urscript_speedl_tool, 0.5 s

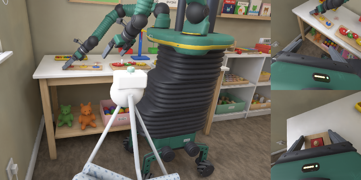R -472 369 1303, -74 67 -12, -15 1 99, 100. L -107 213 1018, -49 71 51, 73 0 69, 110. Base. Camera 912, 2 38 93, 100 -6 0

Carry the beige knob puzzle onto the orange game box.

speedl(in_tool([-0.007, 0.073, -0.008, -0.44, 0.02, 0.39]), a=5) # right
rq_move(47) # right
speedl(in_tool([0.011, 0.000, 0.020, -0.02, 0.01, 0.00]), a=5) # left
rq_move(0) # left
set_base([0.000, 0.000, 0.000])
